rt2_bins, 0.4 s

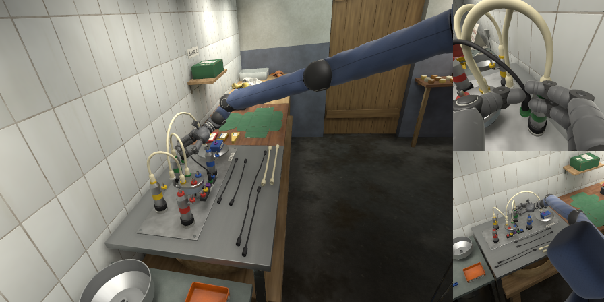R 1010 -764 170, 80 48 -36, 50 -86 -2, 1, tips 0 -16 160, 15 3 160, -15 11 161. Base. Camera 883 288 701, -8 -88 -47, -98 15 -12

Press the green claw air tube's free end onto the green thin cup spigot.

0 127 129 121 127 130 128 255 128 128 128 128 128 128 128 128 128 128 128 128
